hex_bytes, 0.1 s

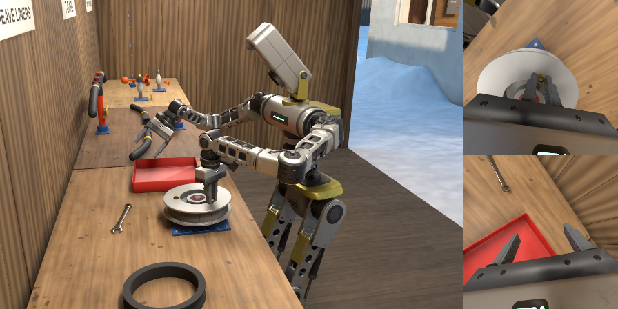R -349 583 1723, -60 71 -37, -80 -54 26, 88. L -67 644 1364, 0 100 -1, -62 0 -78, 16. Base. Camera 753, 0 33 94, 100 0 0

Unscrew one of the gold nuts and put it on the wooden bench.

8008008008008008003337FF80180080D81455CED3800800800
